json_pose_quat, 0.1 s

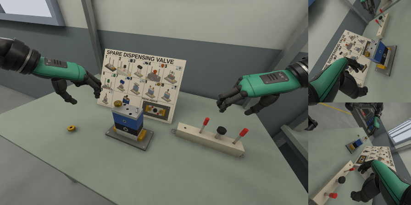R 377 -354 182, 25 -10 -96, 44 90 2, 64, tips 15 7 124, 23 86 125, 7 86 125, -10 40 66, -22 39 59. L 539 105 173, 26 -6 -96, -30 95 -13, 52, tips 15 -13 125, 24 -80 126, 6 -80 125, -10 -41 65, -22 -39 59. Base. Head -16 22. Camera 206 -25 375, 77 -25 -59, -26 -96 7
{"right": {"position": [0.377, -0.354, 0.182], "rotation": [0.137, 0.224, 0.965, -0.022], "gripper": 0.064, "thumb": [0.015, 0.007, 0.124], "index": [0.023, 0.086, 0.125], "middle": [0.007, 0.086, 0.125], "ring": [-0.010, 0.040, 0.066], "little": [-0.022, 0.039, 0.059]}, "left": {"position": [0.539, 0.105, 0.173], "rotation": [0.123, -0.159, 0.978, -0.048], "gripper": 0.052, "thumb": [0.015, -0.013, 0.125], "index": [0.024, -0.080, 0.126], "middle": [0.006, -0.080, 0.125], "ring": [-0.010, -0.041, 0.065], "little": [-0.022, -0.039, 0.059]}, "base": [0.000, 0.000, 0.000], "head": [-0.276, 0.377]}

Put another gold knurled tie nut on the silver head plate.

{"right": {"rotation": [0.136, 0.224, 0.965, -0.023], "gripper": 0.063, "little": [-0.021, 0.039, 0.059]}, "left": {"position": [0.548, 0.140, 0.148], "rotation": [0.089, -0.233, 0.968, -0.035], "thumb": [0.016, -0.013, 0.124], "little": [-0.021, -0.040, 0.059]}}
